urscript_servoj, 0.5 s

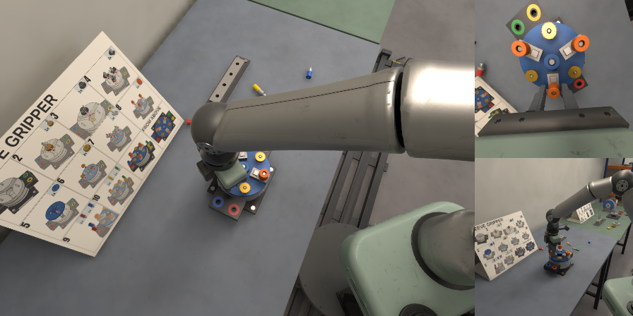R joints -60 30 -8 99 5 51 -55, 352 423 114, 0 -1 -100, -97 -25 0, 31. Torso joints 523. Base. Camera 155 464 686, 37 -14 -92, -34 -94 1
servoj([-1.0474, 0.5262, -0.1443, 1.7267, 0.0864, 0.8978, -0.9541])
rq_move(184)
set_torso([0.523])
set_base([0.000, 0.000, 0.0000])

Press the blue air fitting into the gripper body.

servoj([-1.0446, 0.5011, -0.1462, 1.7175, 0.0815, 0.9319, -0.9463])
rq_move(191)
set_base([0.000, 0.000, 0.0001])
